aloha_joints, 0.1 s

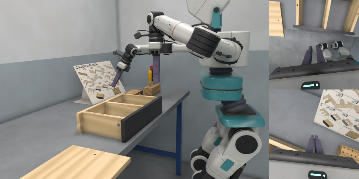R joints 90 20 -90 71 -114 73 -124, 679 -107 144, 50 -1 -87, -2 -100 0, 6. L joints 108 67 -81 120 -71 108 -123, 354 292 248, 0 0 -100, 0 -100 0, 18. Torso joints 320. Base. Camera 246 1254 420, 21 -95 -21, -98 -20 -3
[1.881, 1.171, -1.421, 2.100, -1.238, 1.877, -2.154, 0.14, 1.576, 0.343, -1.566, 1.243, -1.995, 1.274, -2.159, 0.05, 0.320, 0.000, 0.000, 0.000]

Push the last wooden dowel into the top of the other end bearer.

[1.880, 1.171, -1.421, 2.100, -1.238, 1.877, -2.155, 0.14, 1.580, 0.225, -1.553, 1.127, -1.958, 1.239, -2.281, 0.00, 0.320, 0.000, 0.000, 0.000]
